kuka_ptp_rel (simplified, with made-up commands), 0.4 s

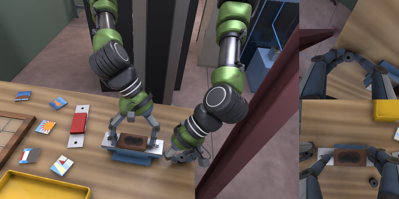R joints -8 -8 93 37 -59 82, 498 -129 77, 40 -9 -91, -11 -99 5, 93, tips 0 -56 145, 12 54 147, -12 55 147. L joints -18 16 57 41 -57 103, 532 14 20, 0 0 -100, 24 -97 0, 20, tips 0 19 145, 12 -17 146, -12 -19 146. Torso joints 841. Base. Camera 788 -119 558, -68 7 -73, 7 100 4

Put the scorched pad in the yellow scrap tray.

R: PTP_REL {A1 0.07, A2 0.16, A3 -0.40, A4 0.12, A5 0.12, A6 -0.22}
R: GRIP(79.2)
R: SET_thumb({thumb_x 0.0, thumb_y 14.7, thumb_z 0.2})
R: SET_middle({middle_x 0.0, middle_y -19.3, middle_z 0.0})
L: PTP_REL {A1 0.02, A2 0.14, A3 -0.24, A4 0.04, A5 0.03, A6 -0.07}
L: GRIP(5.0)
